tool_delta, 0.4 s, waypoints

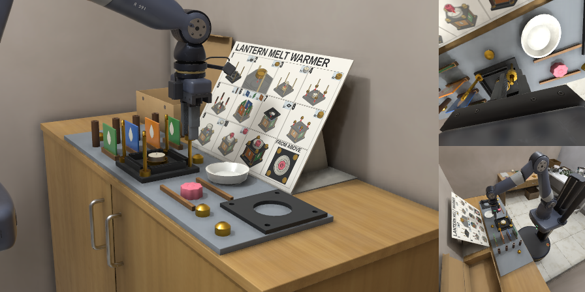R -60 311 1145, -1 100 -1, 47 0 -88, 23. Base. Camera 414, 0 29 96, 100 -1 0

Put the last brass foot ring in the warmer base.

R500500544500501500491 B500500501
